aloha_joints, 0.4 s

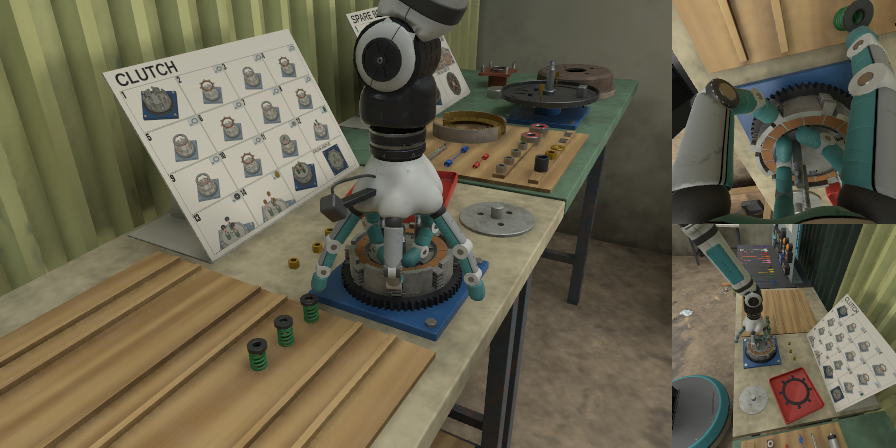R joints -3 41 110 4 29 70, 552 33 51, 0 3 -100, 33 -94 -3, 27, tips 0 -23 133, 89 -29 145, 12 17 132, -12 17 132, -90 -29 145. Torso joints 733. Camera 331 532 398, 46 -76 -45, -87 -49 -6
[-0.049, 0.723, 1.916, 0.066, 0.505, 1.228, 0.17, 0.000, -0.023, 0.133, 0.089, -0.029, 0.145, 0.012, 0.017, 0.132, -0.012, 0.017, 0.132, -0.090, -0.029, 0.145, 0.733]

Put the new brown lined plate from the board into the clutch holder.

[-0.049, 0.723, 1.916, 0.065, 0.505, 1.229, 0.18, 0.000, -0.024, 0.133, 0.089, -0.029, 0.146, 0.013, 0.018, 0.132, -0.012, 0.018, 0.132, -0.090, -0.029, 0.145, 0.733]
